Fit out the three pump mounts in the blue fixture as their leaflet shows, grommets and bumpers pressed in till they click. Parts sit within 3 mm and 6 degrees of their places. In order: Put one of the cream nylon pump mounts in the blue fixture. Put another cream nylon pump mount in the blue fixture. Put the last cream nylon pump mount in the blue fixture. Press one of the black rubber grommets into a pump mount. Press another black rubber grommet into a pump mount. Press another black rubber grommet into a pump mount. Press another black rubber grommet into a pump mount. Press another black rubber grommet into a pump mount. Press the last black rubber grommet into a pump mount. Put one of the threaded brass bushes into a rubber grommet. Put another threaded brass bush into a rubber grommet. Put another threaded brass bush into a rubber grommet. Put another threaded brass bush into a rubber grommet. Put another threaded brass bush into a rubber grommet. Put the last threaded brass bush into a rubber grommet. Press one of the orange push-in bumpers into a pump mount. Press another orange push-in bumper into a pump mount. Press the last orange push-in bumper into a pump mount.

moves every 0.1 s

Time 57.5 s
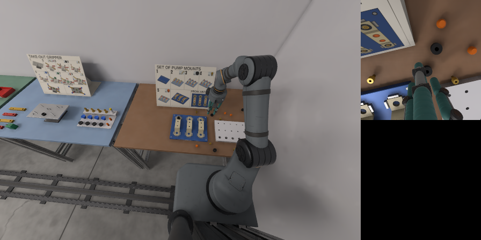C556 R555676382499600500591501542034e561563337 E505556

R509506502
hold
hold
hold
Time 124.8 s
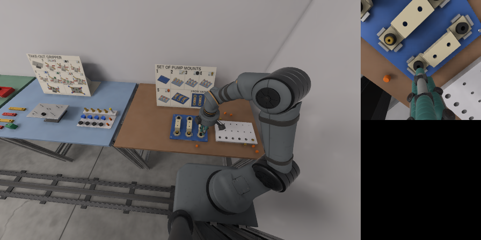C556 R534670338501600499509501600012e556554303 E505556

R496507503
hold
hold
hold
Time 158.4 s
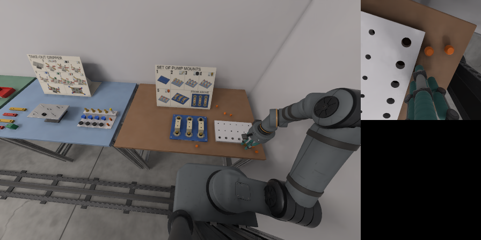C556 R600681319500600500582500442024e592556289 E505556

hold
hold
hold
hold
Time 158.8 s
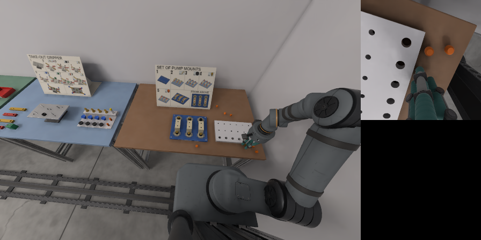C556 R600681319500600500582500442018e592556289 E505556

hold
R499500497
R497499494
R497499492
R497500493500500500507
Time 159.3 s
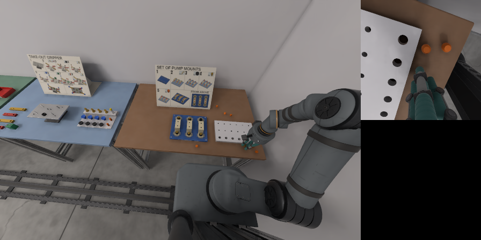C556 R599680317500600500582500442018e591556288 E505556

R498501495
hold
hold
R500500501
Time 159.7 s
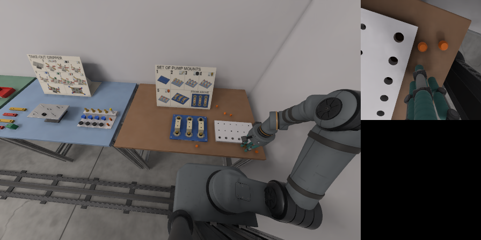C556 R599681316500600500582500442025e591555287 E505556

R501500504
R501501507
R501501506
hold
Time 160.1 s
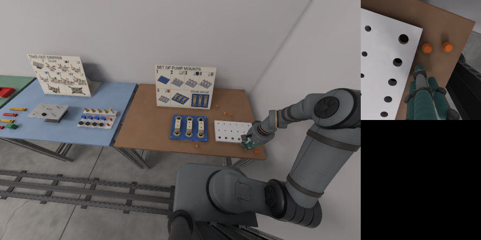C556 R599681318500600500582500442025e591556289 E505556

hold
hold
R500500500500500500475
hold
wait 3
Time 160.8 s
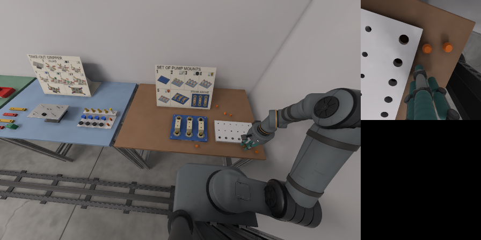C556 R599681318500600500582500442025e591556289 E505556

hold
hold
hold
hold
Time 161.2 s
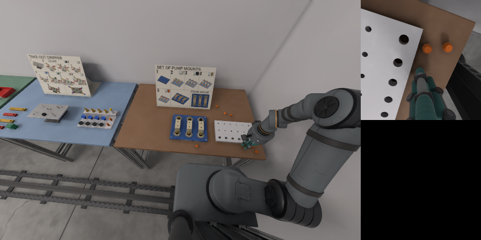C556 R599681318500600500582500442014e591556289 E505556

hold
hold
hold
hold
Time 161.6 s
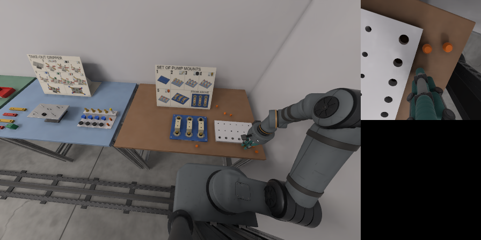C556 R599681318500600500582500442013e591556289 E505556

hold
R499492500
R497483502500499500500
R486479510500494500500
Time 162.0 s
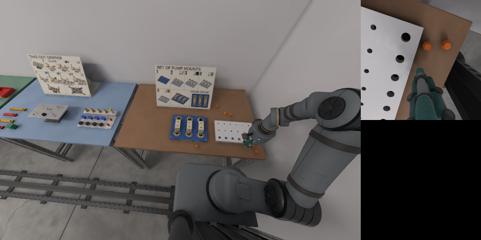C556 R598676319500600500583500443013e590554287 E505556

R473480520500488500500
R463487529499483500500
R458495533500480500500
R456499534500479500500
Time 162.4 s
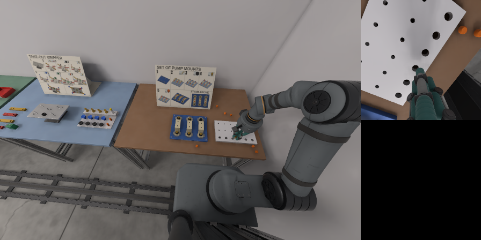C556 R582671331500600500594499467013e583552291 E505556

R456499533500479500500
R456498533500480501500
R456498534501480501500
R457498534501480501500
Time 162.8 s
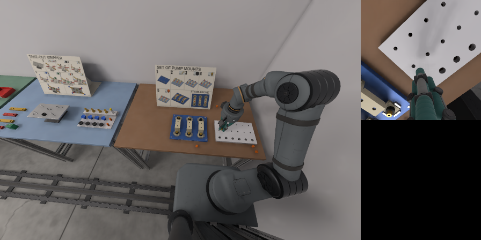C556 R563671346500600500600500497013e573554304 E505556

R457498533501480500500
R457498533501480500500
R457498533500480500500
R457498533500480500500
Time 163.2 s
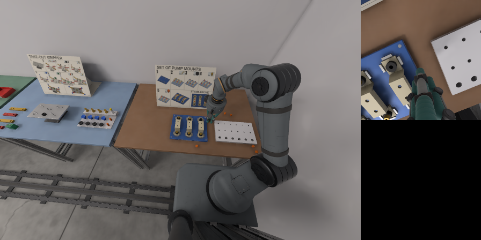C556 R545670360500600499596500527013e562558316 E505556

R461500531501482500500
R473505521501488500500
R487509510501494501500
R496507503
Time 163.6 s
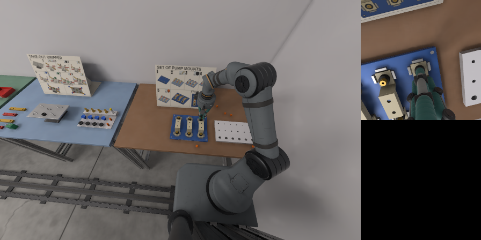C556 R535672367501600499591500542013e554563324 E505556

R500503501501499501500
hold
hold
R500502499
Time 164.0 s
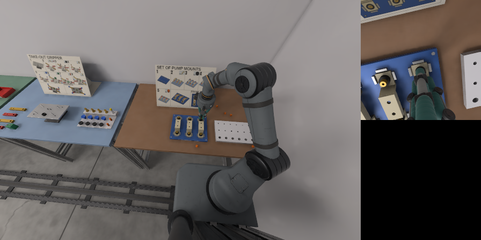C556 R535673368500600500591500542013e554563324 E505556

R500505499
R500506499
R500505500
hold
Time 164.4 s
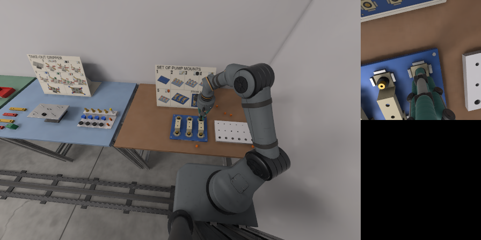C556 R535675367500600500591500542013e554564325 E505556

hold
hold
R500503500
R500505500
R500506500
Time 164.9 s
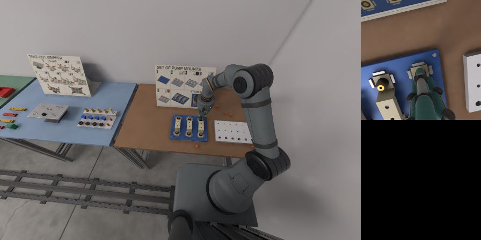C556 R535676368500600500591500542013e554565326 E505556

R500506500500500500510
R500504500500500500507
hold
hold
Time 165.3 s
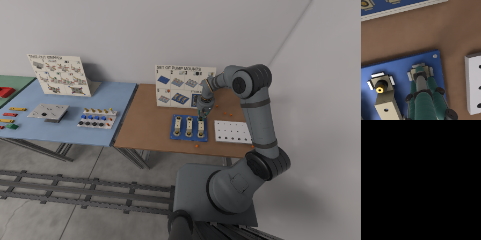C556 R535678368500600500591500542020e553565326 E505556

hold
hold
R500492500
R500481499e504493491
R500466497e506486485
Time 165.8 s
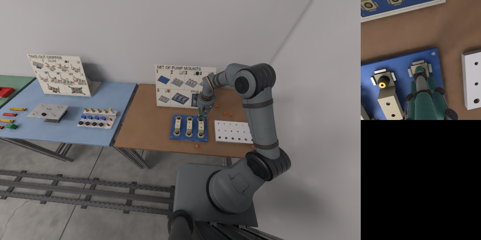C556 R535674367500600500591500542020e554564324 E505556

R499458492500500500507
R494472476
R490494458
R489510449
